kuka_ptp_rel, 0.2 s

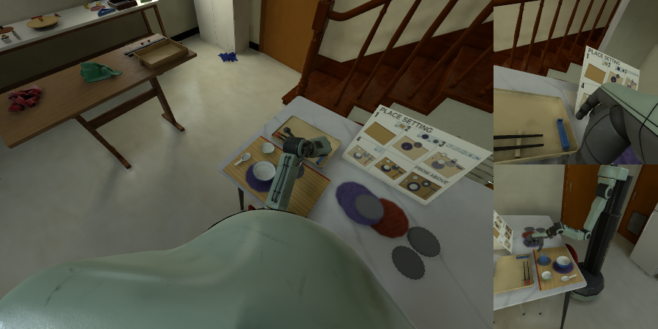R joints 3 14 105 -32 -76 53, 686 -125 123, 33 -7 -94, 53 -81 25, 46, tips 19 14 149, 20 105 150, 8 53 89, -14 48 79. Torso joints 614. Base. Camera 96 21 810, 51 17 -84, 31 -95 0

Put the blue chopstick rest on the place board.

PTP_REL {A1 -0.61, A2 2.16, A3 -4.12, A4 -3.75, A5 -2.43, A6 8.64}
GRIP(32.8)
SET_thumb({thumb_x 0.0, thumb_y 5.1, thumb_z 0.0})
SET_index({index_x 0.0, index_y -7.3, index_z -0.1})
